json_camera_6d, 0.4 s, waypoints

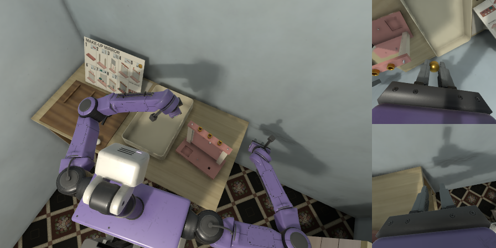R 390 104 1097, 29 -24 93, 89 43 -17, 30. L -52 -74 955, 9 4 99, -44 -90 8, 24. Base. Camera 1935, 4 -44 -89
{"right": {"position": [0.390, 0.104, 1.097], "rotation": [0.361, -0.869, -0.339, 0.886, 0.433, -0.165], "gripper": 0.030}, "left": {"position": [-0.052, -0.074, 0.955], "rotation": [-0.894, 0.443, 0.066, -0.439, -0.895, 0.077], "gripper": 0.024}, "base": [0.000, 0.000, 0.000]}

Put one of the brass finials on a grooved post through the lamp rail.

{"right": {"position": [0.390, 0.104, 1.097], "rotation": [0.361, -0.869, -0.339, 0.886, 0.433, -0.164], "gripper": 0.030}, "left": {"position": [0.026, -0.022, 0.976], "rotation": [-0.739, 0.609, -0.288, -0.673, -0.686, 0.275], "gripper": 0.018}, "base": [0.000, 0.000, 0.000]}
